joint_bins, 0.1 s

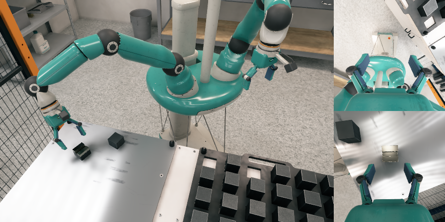R joints 86 30 64 26 78 -118, 193 -708 54, 44 18 -88, 39 -92 0, 74. L joints -45 38 65 -14 91 46, 432 -74 241, 0 0 -100, 0 -100 0, 96. Torso joints 531. Camera 856 -659 747, -63 34 -70, 48 88 -1

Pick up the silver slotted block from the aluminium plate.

126 129 131 128 124 128 197 128 128 128 128 128 128 255 128
